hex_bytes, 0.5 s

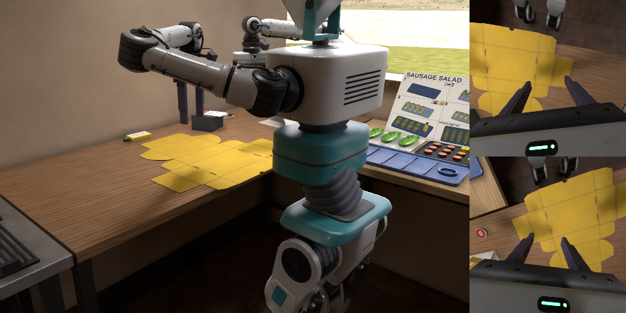R 61 326 1491, 0 100 0, -92 0 -38, 72. L -136 337 1249, 0 100 0, -42 0 -91, 88. Base. Camera 550, 0 36 93, 100 0 0

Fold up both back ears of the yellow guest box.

58075790E80D7F7CA7CC768466A8C47F6809377CF6800800800
